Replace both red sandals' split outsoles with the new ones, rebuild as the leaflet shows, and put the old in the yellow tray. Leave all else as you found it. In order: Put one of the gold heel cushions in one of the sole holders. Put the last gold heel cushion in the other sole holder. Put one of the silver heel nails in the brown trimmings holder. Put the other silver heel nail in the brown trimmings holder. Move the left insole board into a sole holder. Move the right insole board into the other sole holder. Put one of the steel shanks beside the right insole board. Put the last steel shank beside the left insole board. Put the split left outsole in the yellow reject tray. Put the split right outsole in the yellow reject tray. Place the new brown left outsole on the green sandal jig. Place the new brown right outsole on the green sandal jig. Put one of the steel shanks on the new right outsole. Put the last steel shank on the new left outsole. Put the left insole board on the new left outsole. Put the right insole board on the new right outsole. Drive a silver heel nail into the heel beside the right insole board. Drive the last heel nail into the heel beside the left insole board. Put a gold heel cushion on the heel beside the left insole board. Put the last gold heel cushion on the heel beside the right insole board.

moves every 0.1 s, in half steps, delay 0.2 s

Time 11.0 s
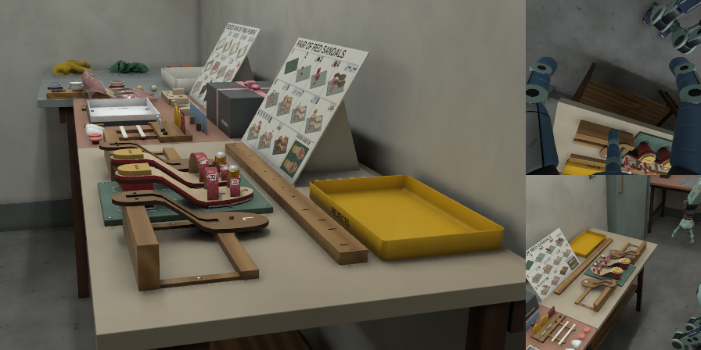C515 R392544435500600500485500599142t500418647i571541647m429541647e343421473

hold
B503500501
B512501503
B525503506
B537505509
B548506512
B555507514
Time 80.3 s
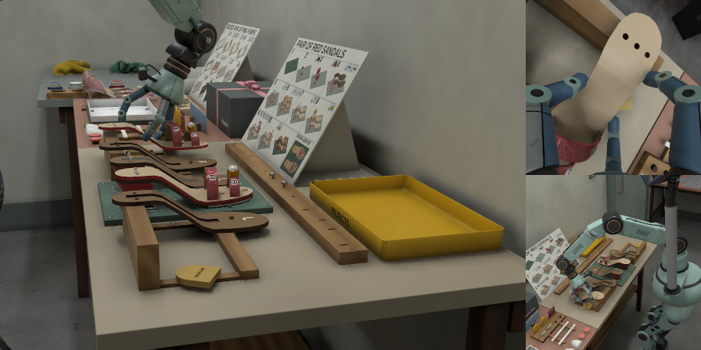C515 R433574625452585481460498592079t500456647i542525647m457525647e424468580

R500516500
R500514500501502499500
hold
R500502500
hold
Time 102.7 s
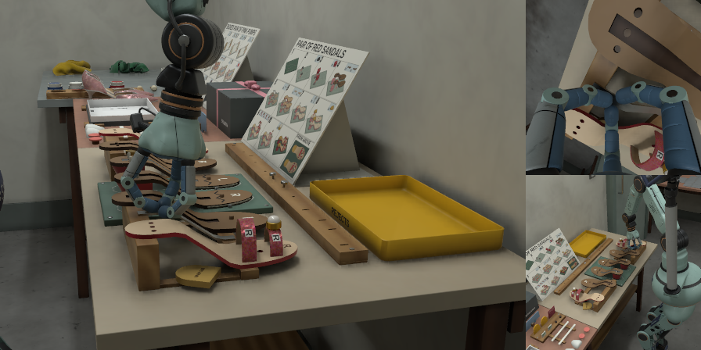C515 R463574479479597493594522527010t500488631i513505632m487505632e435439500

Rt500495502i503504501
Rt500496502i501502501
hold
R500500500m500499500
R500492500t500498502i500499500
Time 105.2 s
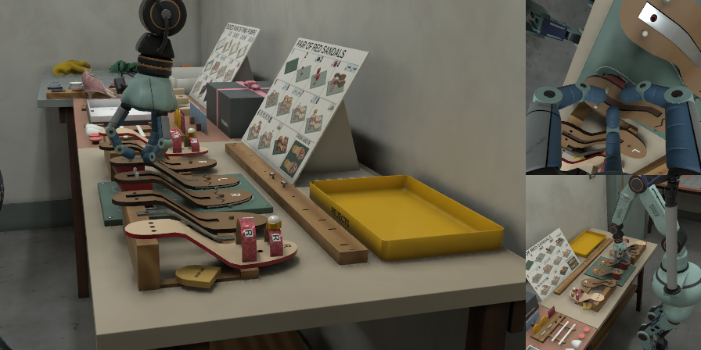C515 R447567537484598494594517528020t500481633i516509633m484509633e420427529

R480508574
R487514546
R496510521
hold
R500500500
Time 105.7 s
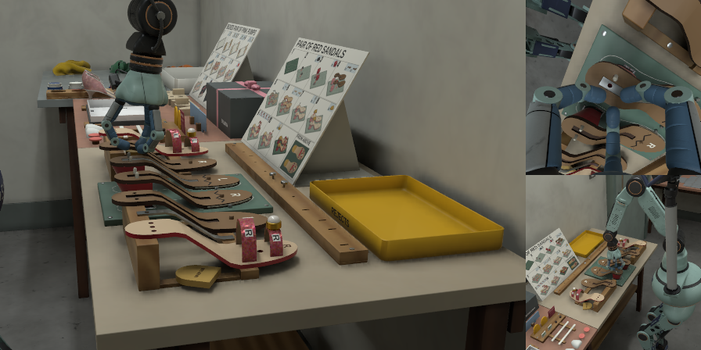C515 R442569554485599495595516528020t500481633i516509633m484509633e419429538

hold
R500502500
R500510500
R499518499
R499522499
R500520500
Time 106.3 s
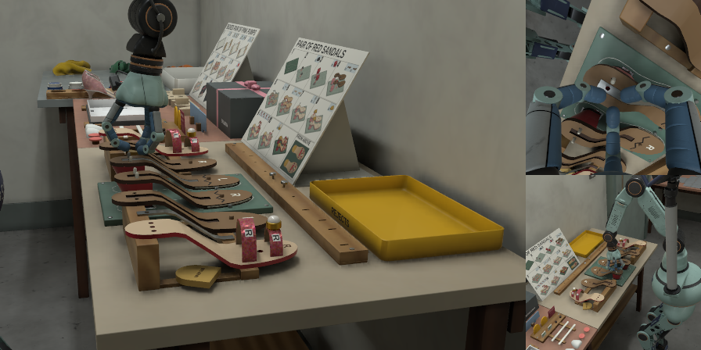C515 R442570554484599496595516528020t500481633i516509633m484509633e421430538

R503514500
R504512501m500501501
Ri500502501
Ri500503502m500503502
hold
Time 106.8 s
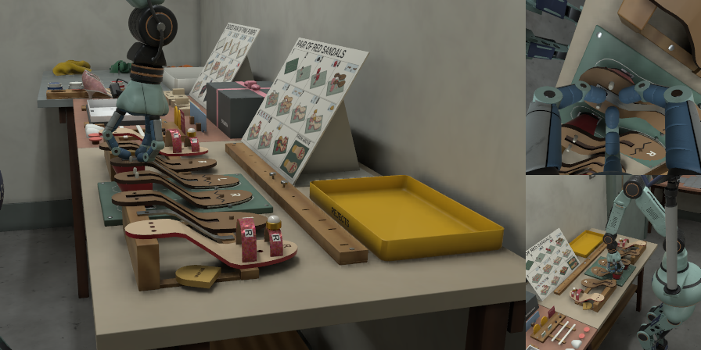C515 R442573554485599496595516528019t500482632i515507631m485507631e422432539

Ri500504503m499504503
Rt500505500i497501502m503501502
Ri497500502m503500502
Rt500505500i497500502
R500508500499500501500t500499500i500502501m500502501
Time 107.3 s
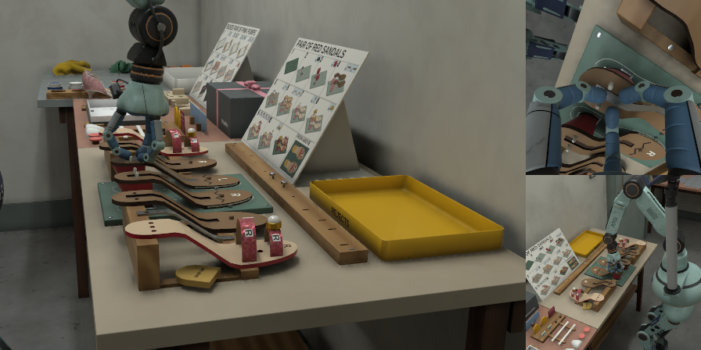C515 R442573554485599496595515528016t500484633i514507631m486507631e422432539

Rt500501499i497500499m503501499
Rt500503497i493499497m506499497
R499508499t500505496i492497496m508498496
Rt500504497i492498496
Rt500502499
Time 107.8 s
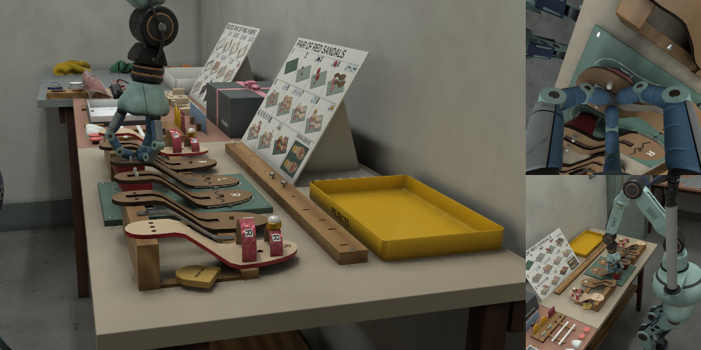C515 R442573554485599495595516528012t500488631i514505631m486505630e422432539

hold
hold
hold
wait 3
R497490500i492499497
R497472500
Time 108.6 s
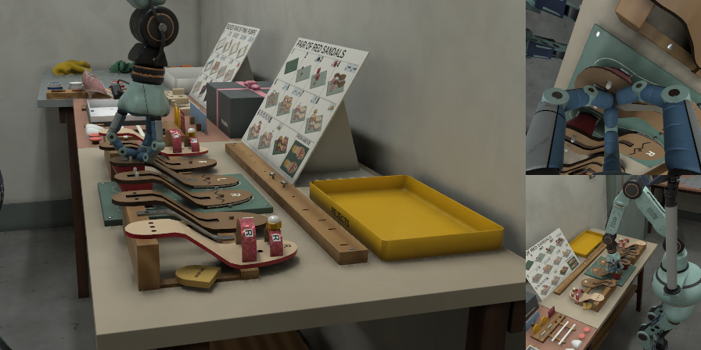C515 R442574554485599495595516528010t500491629i514504630m486504630e423432539

R499458499t500499501i493499497m507499497
R497456506
R488470539500500500500
R478488576
R473500596500500497500
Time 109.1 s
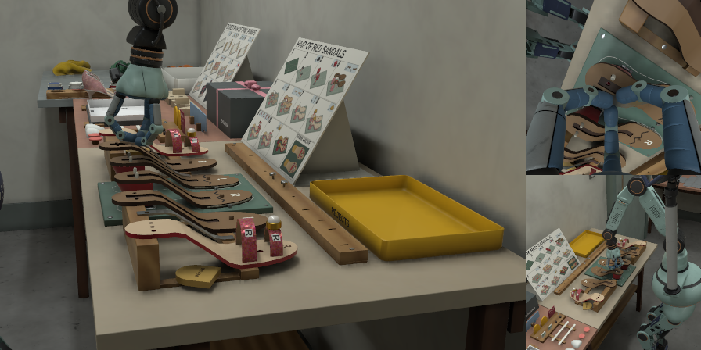C515 R441565557485599495595516528010t500491629i514504631m486504631e416427538

R470506604
R468508607501500499500
R469508608
R469508606504502498500
R470510598
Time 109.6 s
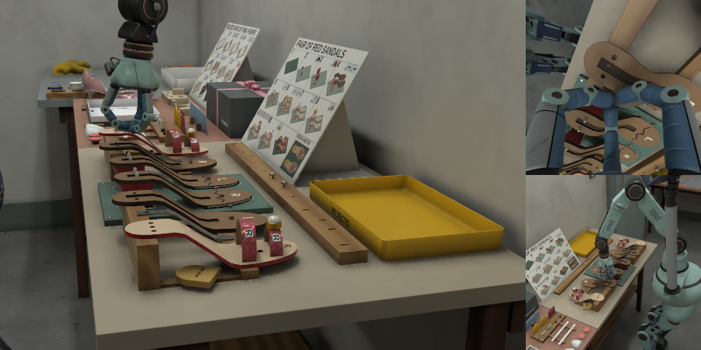C515 R434565582487599495595514528010t500490629i514504631m486504631e413429549

R479522571501500499500
R491536536
R496536513501500501500
R500524503500500506500
R501512499500500508500m506500497
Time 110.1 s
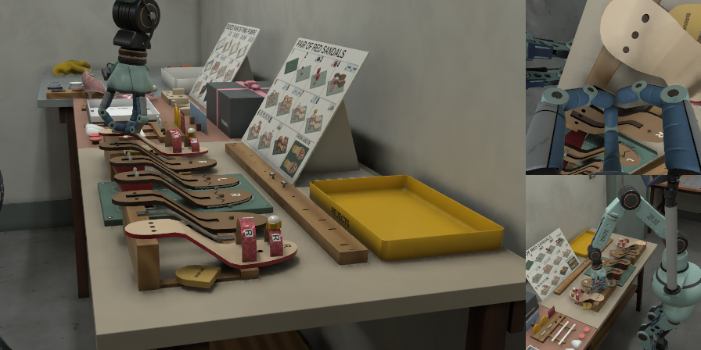C515 R428572601487599495595513528010t500490630i514504631m486504631e412437563

R501508499499500510500
R501506501497500511500
R501506501497500509500i494500497
hold
R500502500500500503500t500501500i493499497m507499497
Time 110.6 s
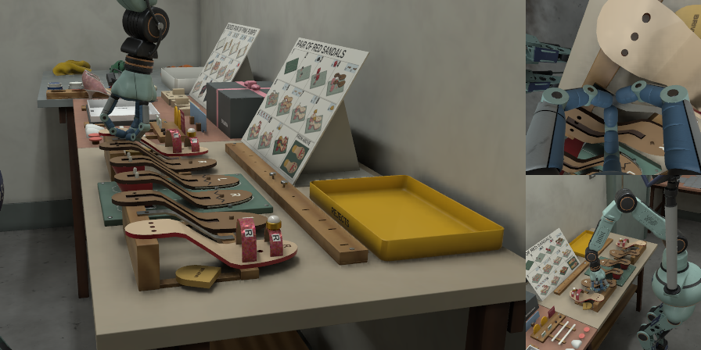C515 R428574601479598494594521527010t500490630i514504631m486504631e415440564

Rt500499501i496500499m505500499
hold
Rm504500499
Rt500498501i497501499m502501499
Rt500495502i500503500m499503500
Rt500493502i502504501m497504501
Rt500493502i503505501m497504501
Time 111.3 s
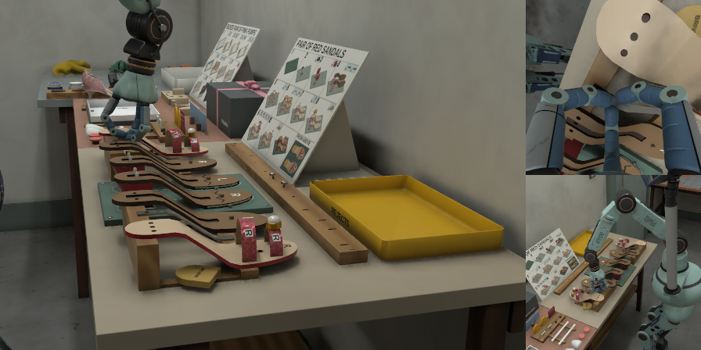C515 R428574601478597494593523527009t500489630i513504631m487505631e416441565

Rt500494503m498504502
Rt500495503i502502501m499502501
hold
R499500499
R499492499t500497502m500499500
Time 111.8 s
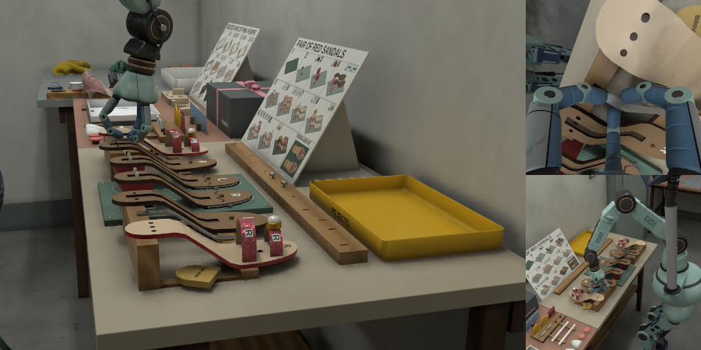C515 R428574601478597494593523527020t500483632i516509632m484510633e416441565

R499486499
R500488500t500501500
Rt500502499
hold
hold
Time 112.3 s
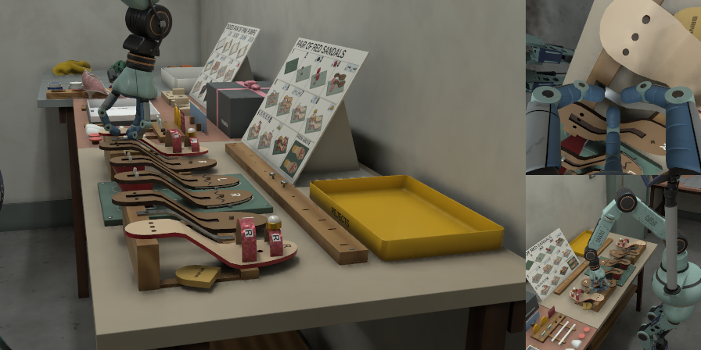C515 R428572601478597494593523527022t500480634i516509633m484509633e415440563

R501494499t500488500i510506500m490506500
R503488497499498499500t500484505i521512512m479512512
R504482490501494499500t500475513i525514513m473516514
R509482481504488498500t500478512i520511511
R519486468506478497500
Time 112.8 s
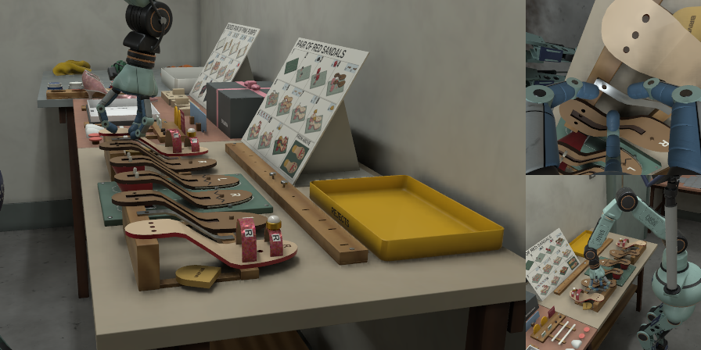C515 R429570600479597493593522529058t500466639i533519642m467519643e415438562

R523494458507472496500
R524496454507470496500
R526498453505468494500t500498500
R527498451507466493500
R527498451507466493500
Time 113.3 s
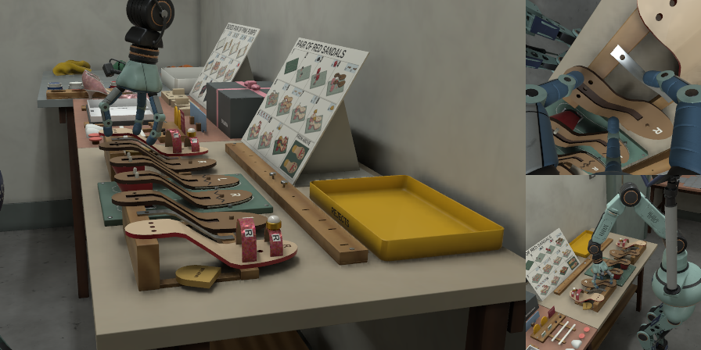C515 R435568589484599495583516553084t500450646i543525646m456525647e415434555

R527496451505466494500
R527496451505466494500
R526498453504466493500
R527498451504466493500
R527498451503466494500
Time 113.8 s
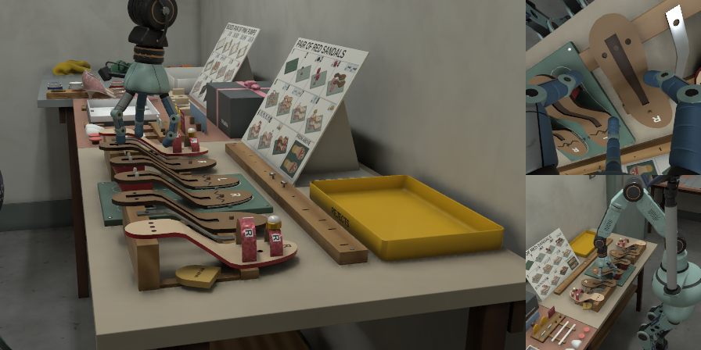C515 R442567577490599497565509576085t500449646i543525646m456525647e416431548

R525498450503466494500
R526498453503468491500
R524498454501468493500
R520498461501472496500
R517498467501478496500
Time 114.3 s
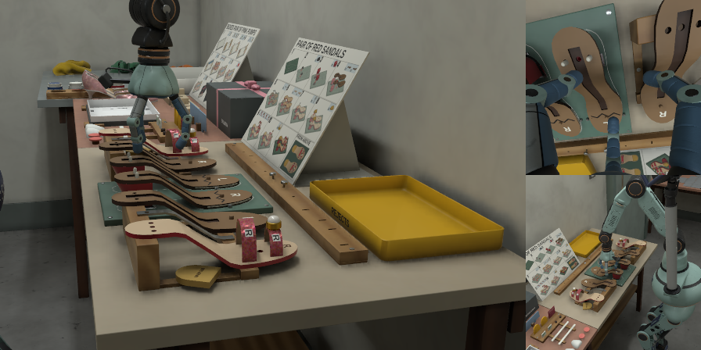C515 R450567563497600499536502593085t500449646i543525646m456525647e417428540

R512498478501486496500
R507498487500492497500
R503500494499496499500
hold
hold
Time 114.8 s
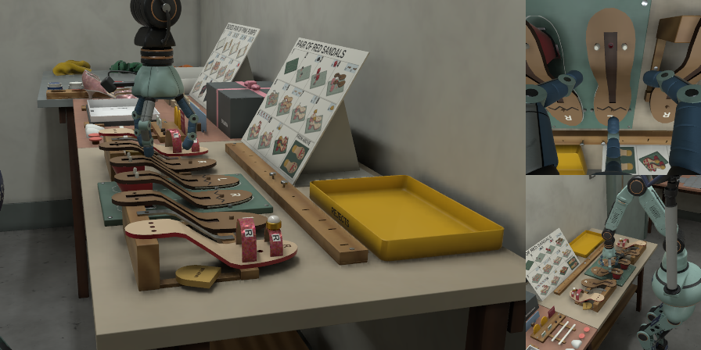C515 R453566558500600500524500597085t500449646i543525646m456525647e417427537

hold
R501510499
R501524499
R501540501
R501546501500498500500
